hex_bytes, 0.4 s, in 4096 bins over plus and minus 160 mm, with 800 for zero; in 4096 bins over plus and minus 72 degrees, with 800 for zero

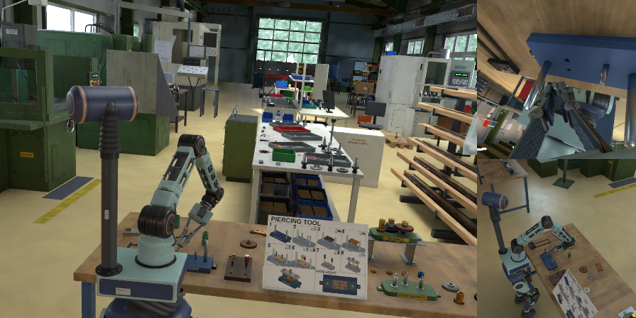R -187 809 1735, -44 65 -62, 86 50 -8, 9. Base. Camera 906, 2 23 97, 100 -8 0

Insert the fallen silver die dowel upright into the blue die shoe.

7FE8338067A58E5488FFF800800800
